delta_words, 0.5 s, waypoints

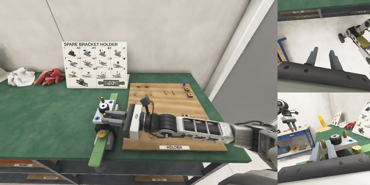R -113 312 235, -99 -1 14, 14 0 99, 21. L -495 281 1, 0 100 -1, 95 0 -31, 36. Base. Head -20 40. Camera 1259, 0 65 76, 100 0 0

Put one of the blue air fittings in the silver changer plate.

R right 9 up 41 away 14 tipaway 1 tipright 11 L right 0 B500500500
